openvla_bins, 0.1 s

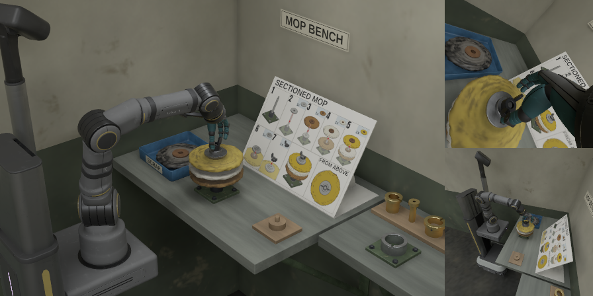R -13 -21 2152, 2 88 48, 38 -45 81, 63, tips 13 0 104, 18 76 105, 3 75 105. Base. Camera 1180, -2 -88 -48

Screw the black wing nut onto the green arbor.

123 125 134 128 128 128 200 128 129 128 128 128 128 128 128 128 128 128 128
